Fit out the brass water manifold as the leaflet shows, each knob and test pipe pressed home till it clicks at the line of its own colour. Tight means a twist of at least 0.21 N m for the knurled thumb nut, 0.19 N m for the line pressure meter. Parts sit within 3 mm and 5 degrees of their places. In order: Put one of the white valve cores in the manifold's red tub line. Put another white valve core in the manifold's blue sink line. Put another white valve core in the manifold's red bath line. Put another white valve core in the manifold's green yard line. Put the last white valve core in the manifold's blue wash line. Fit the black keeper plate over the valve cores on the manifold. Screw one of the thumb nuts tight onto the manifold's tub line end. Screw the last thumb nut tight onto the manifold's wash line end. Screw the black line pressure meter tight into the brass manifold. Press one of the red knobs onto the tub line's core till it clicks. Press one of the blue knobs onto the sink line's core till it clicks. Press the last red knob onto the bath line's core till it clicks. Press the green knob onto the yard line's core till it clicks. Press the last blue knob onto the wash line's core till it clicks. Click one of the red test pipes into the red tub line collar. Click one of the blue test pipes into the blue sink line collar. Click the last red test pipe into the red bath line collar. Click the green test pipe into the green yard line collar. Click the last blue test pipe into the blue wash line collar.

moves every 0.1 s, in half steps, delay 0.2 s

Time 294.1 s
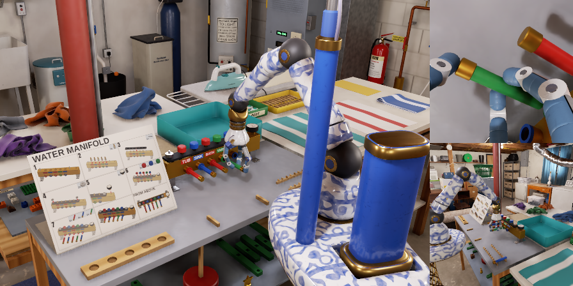C525 R522697632500600500439500579038t500445647i513503648m487503648e560580583

R496502509
R496500509
R495500508
R495500508
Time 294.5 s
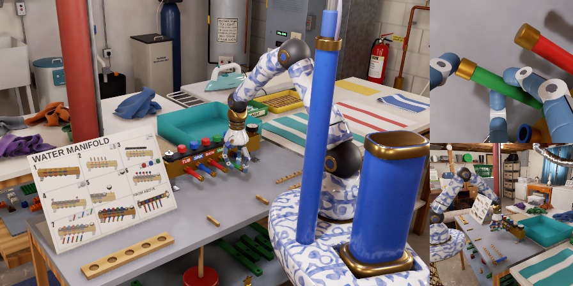C525 R522697633500600500439500579038t500445647i513503648m487503648e559581584

R495500508
R494498510
R492498509
R492500509
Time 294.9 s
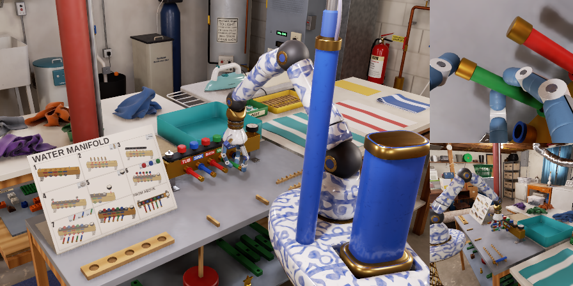C525 R521697634500600500439500579038t500445647i513503648m487503648e559582585

R492500509
R494500510
R495498508
R494498510
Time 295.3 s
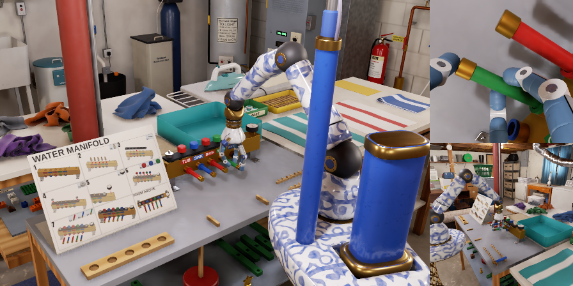C525 R519697637500600500439500579038t500445647i513503648m487503648e558584586

R492500509
R492500509
R492498509
R495500508
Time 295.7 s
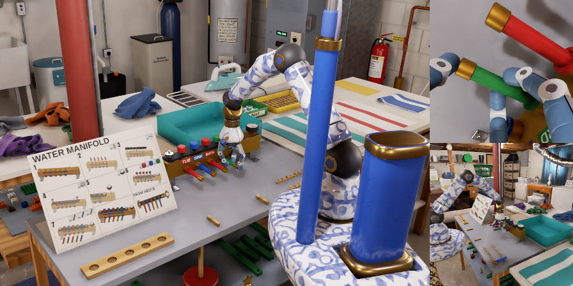C525 R518697638500600500439500579038t500445647i513503648m487503648e557585587

R492500512t500501500
R490500512t500503500i483499493
R489498514t500506501i483501494m516501494
R487498516t500510500i483503494m516503494
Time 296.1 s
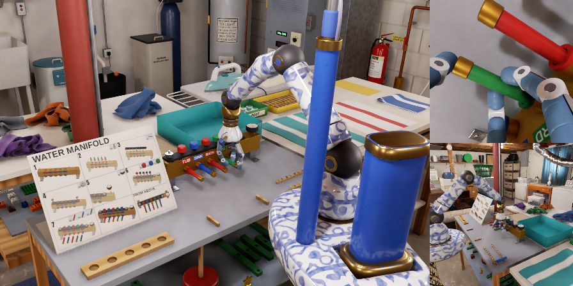C525 R517697640500600499439501579040t500442646i513500648m487499648e556586588

R488498518t500515500i484504494
R499500502500500500500t500519499i483502493m517502493
R500498500502500501500
R498498503
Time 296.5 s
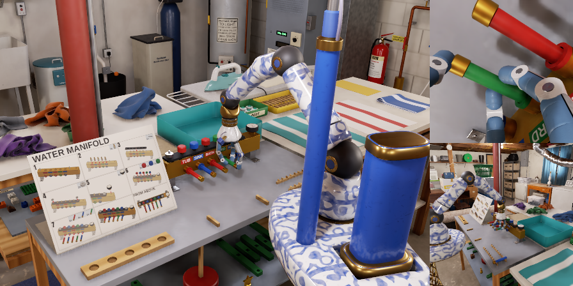C525 R516698640500600499439501579041t500441647i513498647m487498647e555587589

hold
hold
hold
R505498496502500501500
R514498485
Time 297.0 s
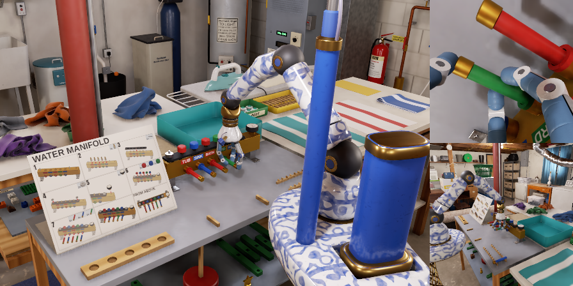C525 R516698640500600499439501579038t500444647i513500648m487500648e556587588

R513498487
Rt500495500
R505500496t500488500i482491491m517491491
Rt500484499
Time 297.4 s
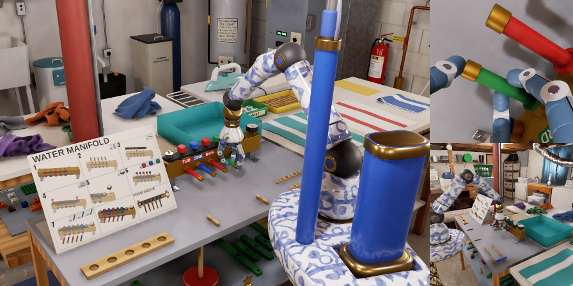C525 R518697638499600500439499579036t500452647i513508649m487507649e557584587

Rt500495499i503502500m497502499
Rt500504500i507504500m490507500
Rt500507501i509506500m489507500
R501500498
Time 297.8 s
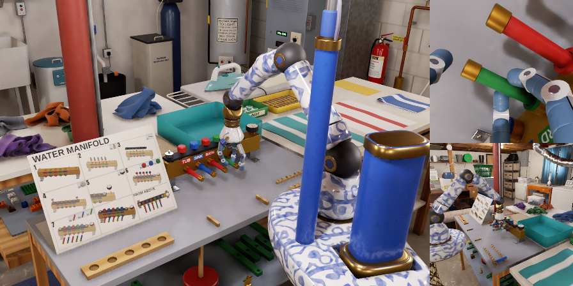C525 R518697638500600500439500579047t500439646i515508649m486508649e557584587

Rt500503500i501501499m499500500
Rm503498499
Ri498499498m503498498
hold
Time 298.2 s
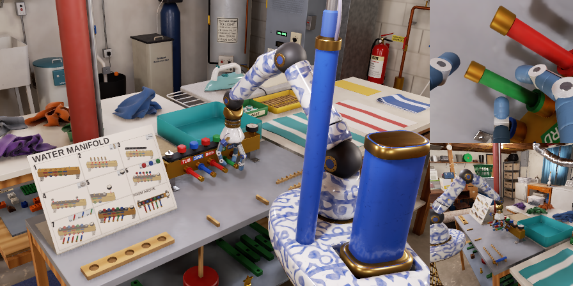C525 R518697637500600500439500579054t500446647i521512649m478513649e557584587

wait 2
R502482497
R508466495
R533460497
R558464502
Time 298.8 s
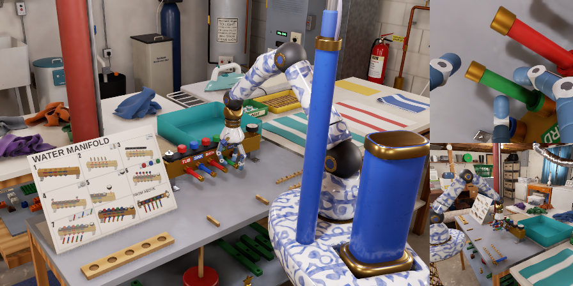C525 R518696637500600500439500579050t500446647i520511647m480512647e558584586

R586468507
R604470512
R619480515
R626494515
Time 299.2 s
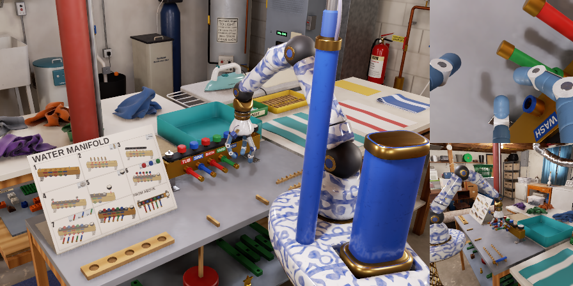C525 R527689637500600500439500579050t500446647i520511647m480512647e565577582

R630510517
R628524518
R627530520
R626530519
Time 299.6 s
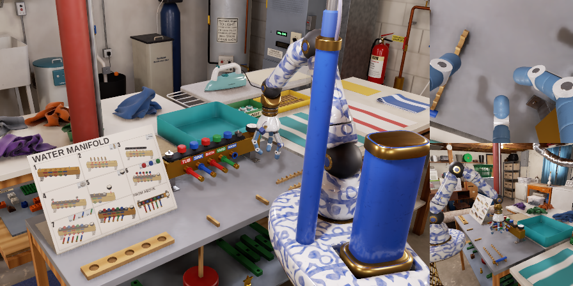C525 R556687641499600500439500579050t500446647i520511647m480512647e577573581

R620526517501502498500
R613522513
R601518513
R591514514
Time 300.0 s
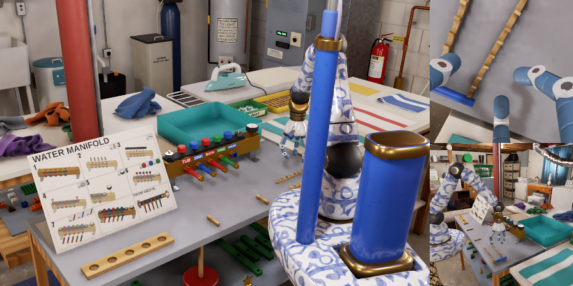C525 R582693644500600500439500579050t500446647i520511647m480512647e586574586

R577512509
R562510507
R542512505
R526516505
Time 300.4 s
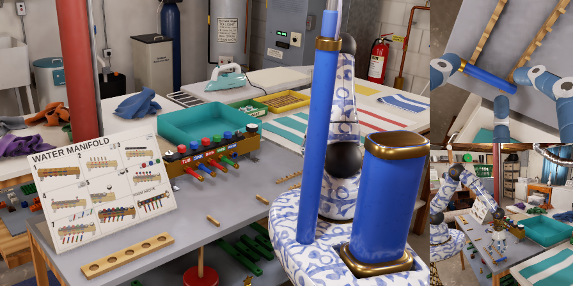C525 R600696647500600500439500580050t500446647i520511647m480512647e595577589

R511512502
hold
hold
hold
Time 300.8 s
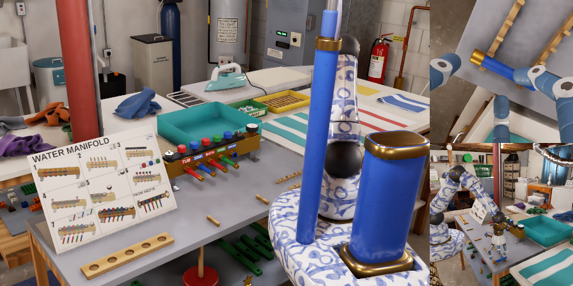C525 R608699648500600500439500579050t500446647i520511647m480512647e598579591

R502514501
R502528501
R502536501
R502536501502498501500
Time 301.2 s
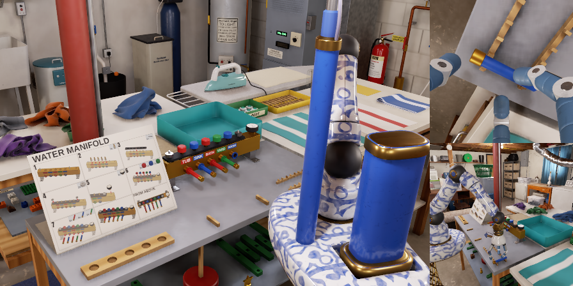C525 R608700648500600500439500579050t500446647i520511647m480512647e598579592

R501532498
R501524498
R500512500
hold
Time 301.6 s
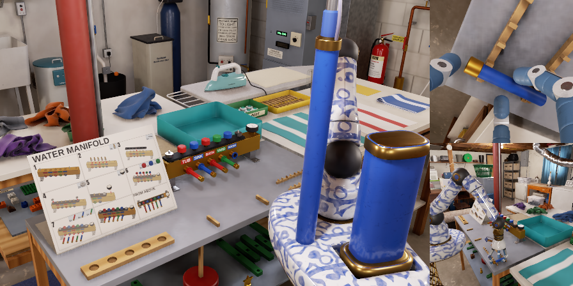C525 R609708648500600500439500579050t500446647i520511647m480512647e599583596

hold
Ri492495500m508495500
Ri487493498m512493499
Ri487492497m513493498
Ri485492495m514492496
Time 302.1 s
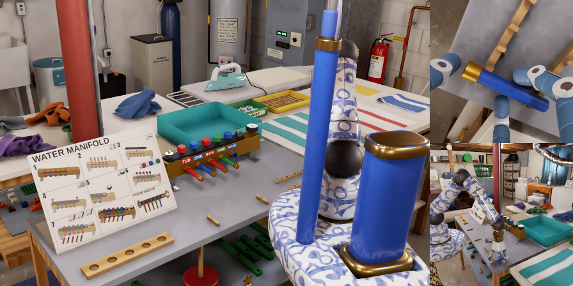C525 R608710648500600500439500579048t500446647i519511647m481511647e599583597

Ri484493494m517493494
Ri483495494m517495493
Ri484497494
Ri483498493m516498493
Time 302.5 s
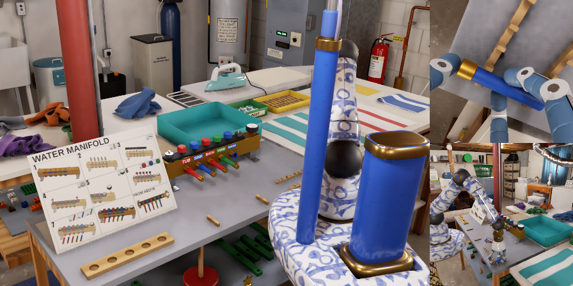C525 R608709648500600501439499579038t500446647i513503648m487503648e599583597

hold
hold
R500486500
R496470500
R472468496
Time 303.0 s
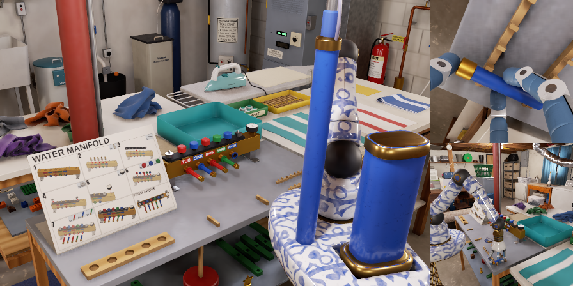C525 R608709648500600501439499579038t500445647i513503649m487503648e599583597

R442474491
R416476491
R401476488
R385478486
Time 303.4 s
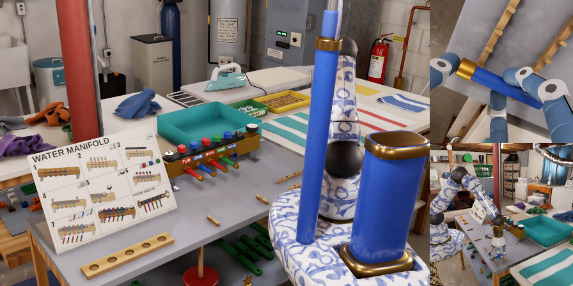C525 R603704647500600501439499579038t500445647i513503649m487503648e596580593

R377482485
R374488485
R377492485
R381494485497502501500
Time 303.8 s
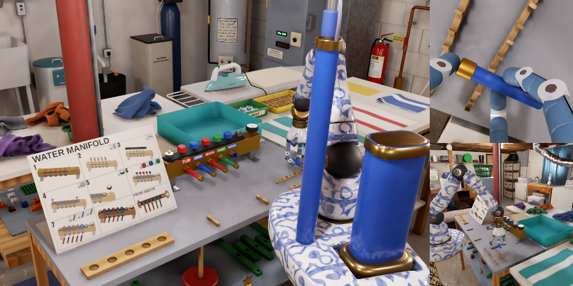C525 R582700645500600501439499579038t500445647i513503649m487503648e584577589

R390494486
R402494489
R414494490
R427496491
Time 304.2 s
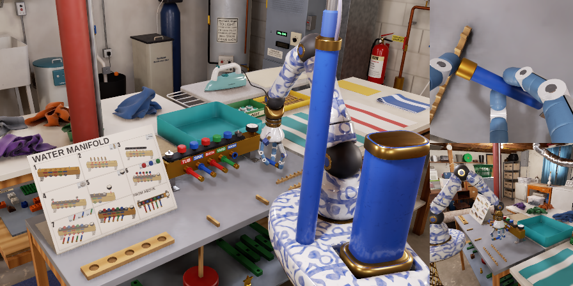C525 R557698642500600500439501580038t500445647i513503649m487503648e573578587

R438496493
R453498499
R467502503
R483504504
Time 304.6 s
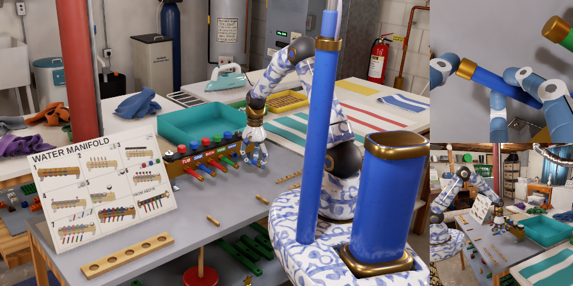C525 R538697640500600499440501580038t500445647i513503649m487503648e566580586

hold
hold
hold
hold
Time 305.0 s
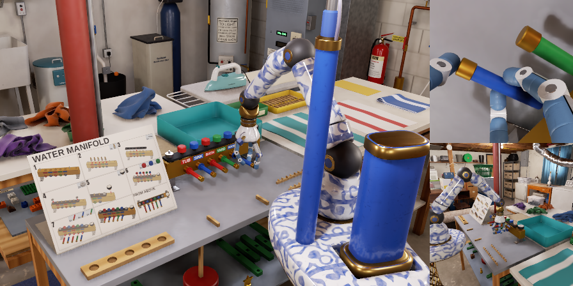C525 R533697640500600499440501580038t500445647i513503649m487503648e564581587

hold
R498498503
R495498508
R495498511
R496500509
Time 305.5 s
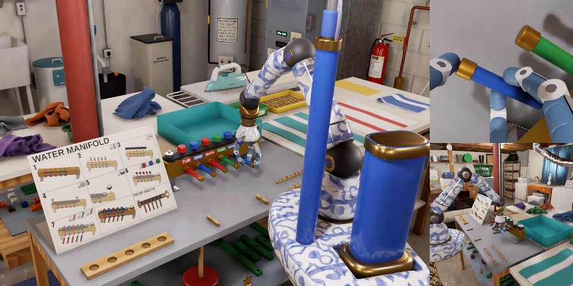C525 R533697641500600500439500580038t500445647i513503649m487503648e564581587

R496500507
R494500506
R493500507
R495500508
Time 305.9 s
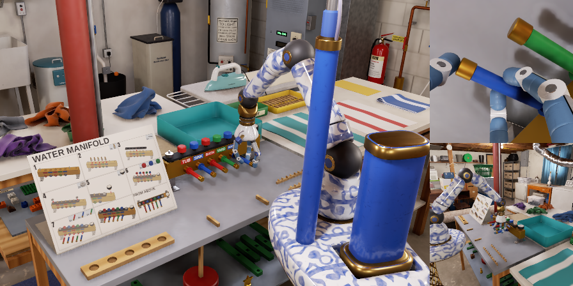C525 R532697643500600499439500580038t500445647i513503649m487503648e563582588

R494498510e490506501
R494498510
R492500509
R494500510
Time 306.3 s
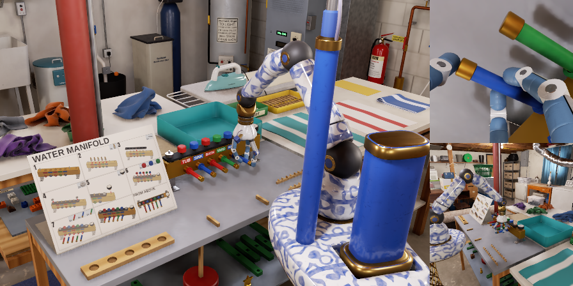C525 R530697644500600499439500580038t500445647i513503649m487503648e562584589

R493500507
R492498509
R494498510
R494500510
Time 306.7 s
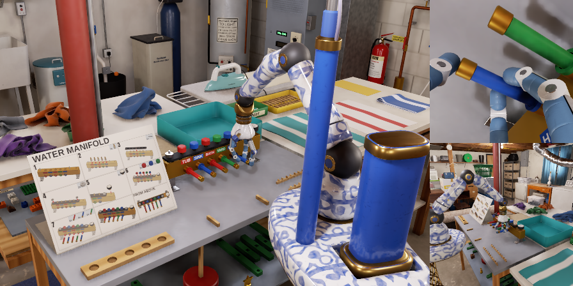C525 R529697646500600499439500580038t500445647i513503649m487503648e561585590

R494500510
R492500509
R490498512
R489498514t500505500i483501493
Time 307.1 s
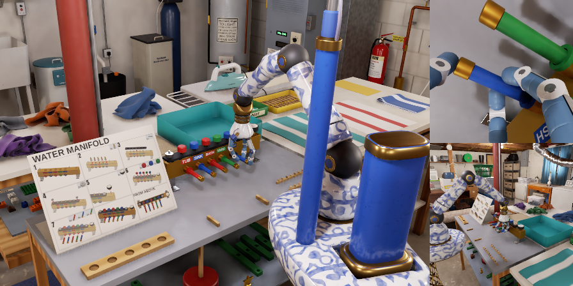C525 R528697648500600499439501580039t500444647i513501648m487501648e560586591

R487498516t500508500m516502494
R486498517t500512500i483504494m516504494
R499500502500500500500t500517500i483503494m516503494
R500498500502500501500t500522499
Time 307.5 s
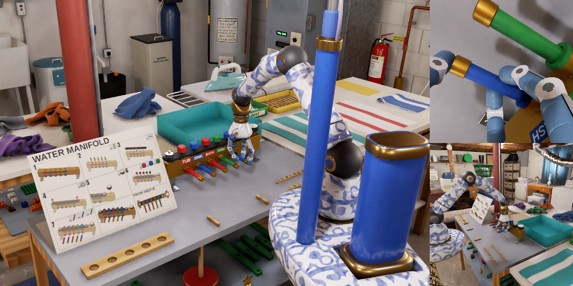C525 R527697649501600498439502580041t500441646i513498648m487498647e559588592

hold
hold
hold
Rt500501499
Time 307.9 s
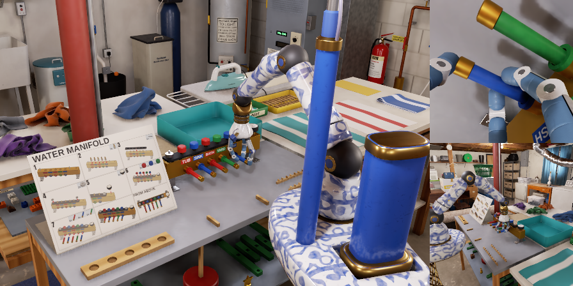C525 R527697648500600499439501579038t500445647i513501648m487501648e559587592

R497496505502500501500t500502499
R505496496t500503499
R513496484t500507499
R513498484t500508500
R509498489t500504501i483495492m517495492
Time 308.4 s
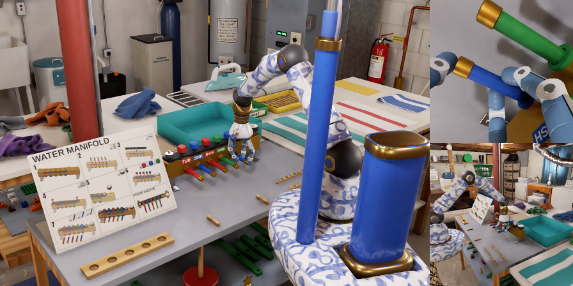C525 R528697648500600499439500579039t500444646i513502649m487502648e560586591

hold
hold
Rt500495500i499500499m501500499
Rt500493499i507504500m493504500
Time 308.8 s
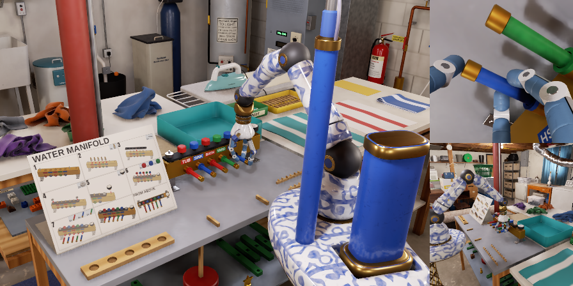C525 R529697646500600500439500579037t500450647i513508650m487508650e561585590

Rt500496500i509505500m491505500
Rt500499500i509505500m490505500
R500500500t500502500i503501499m498501499
Rt500501500i499499498
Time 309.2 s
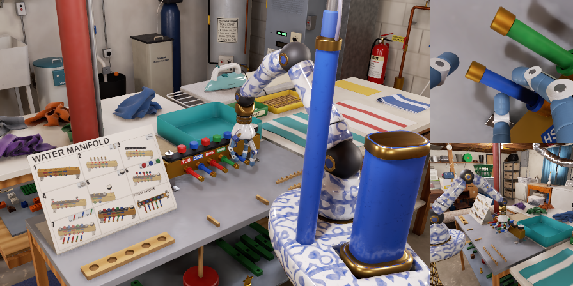C525 R529697646500600500439500579049t500444646i518511650m482511649e561585590

Ri497498498m503498498
Ri498499498
hold
Ri500500499m500500499
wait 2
R502482497
R507462493
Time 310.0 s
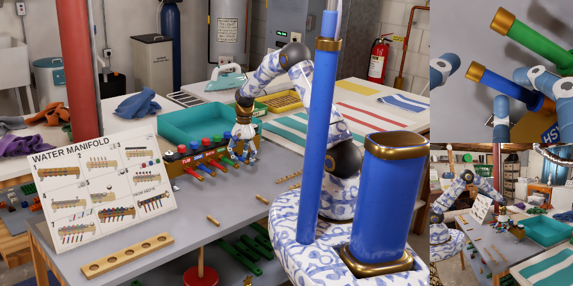C525 R529697646500600499439500579050t500446646i519511647m481511647e561585590

R513442484
R517430478
R523422467500500500500
R530422460
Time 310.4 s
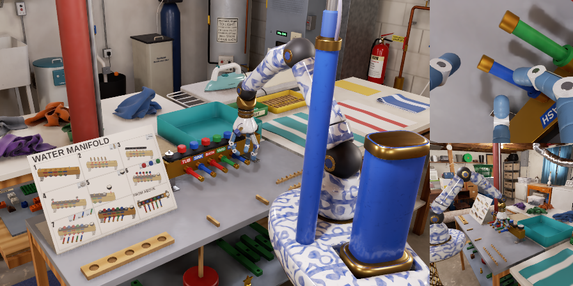C525 R531690644500600500439500579050t500446646i519511647m481511647e563581586

R532434458
R530450460
R527466465
R523478472
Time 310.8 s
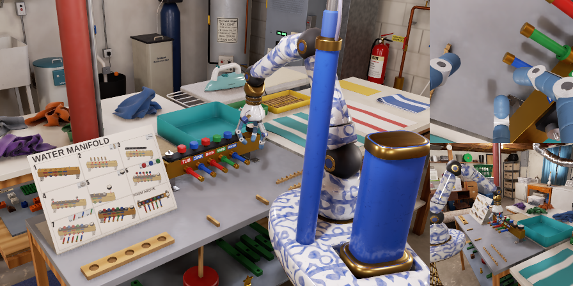C525 R536675636499600500439499579050t500446646i519511647m481511647e571571574

R514490485
hold
R500500500
hold
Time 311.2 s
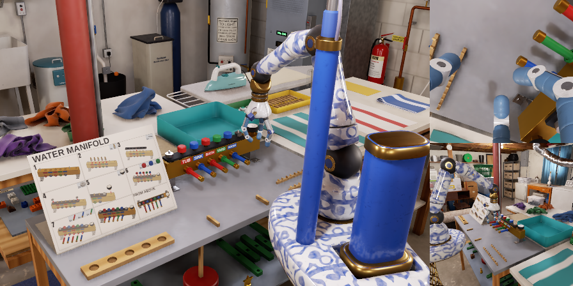C525 R541669631500600500439500580050t500446646i519511647m481511647e575568568

hold
hold
hold
hold
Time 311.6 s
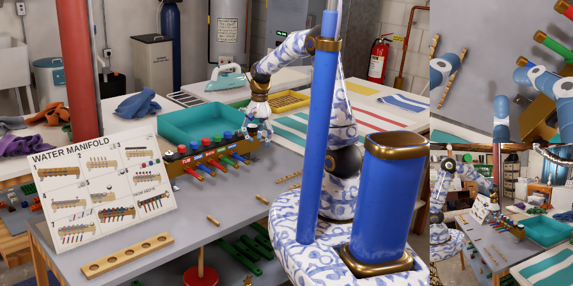C525 R541669630500600500439500579050t500446646i519511647m481511647e575568568

hold
hold
hold
hold
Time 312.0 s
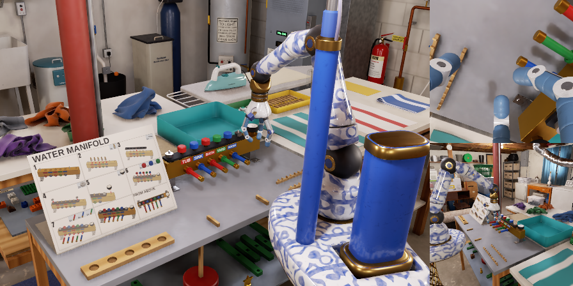C525 R541669631500600500439500579050t500446646i519511647m481511647e575568568

done
